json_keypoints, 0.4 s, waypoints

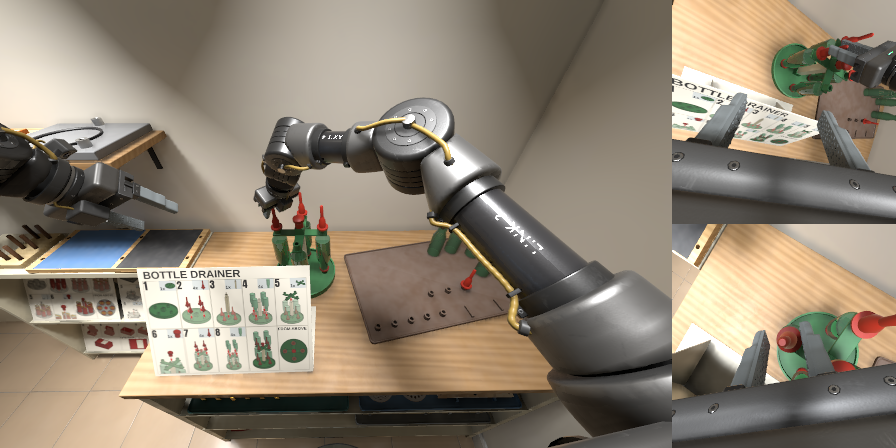R 702 90 300, 40 30 -86, 60 -80 0, 34. L 536 286 434, 44 -37 -82, -1 -91 41, 76. Base. Head -9 40. Camera 134 -12 712, 75 -12 -65, -15 -99 0
{"right": {"points": [654.0, 54.0, 404.0, 686.5, 111.3, 300.1, 718.5, 68.3, 300.2]}, "left": {"points": [483.8, 330.7, 532.5, 535.8, 242.1, 454.1, 536.9, 329.9, 414.6]}, "base": [0.0, 0.0, 0.000], "head": [-0.152, 0.702]}

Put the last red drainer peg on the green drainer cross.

{"right": {"points": [640.3, 36.6, 433.2, 672.5, 93.6, 329.2, 704.1, 50.4, 329.0]}, "left": {"points": [483.7, 330.4, 532.7, 535.7, 241.7, 454.2, 536.8, 329.6, 414.8]}}
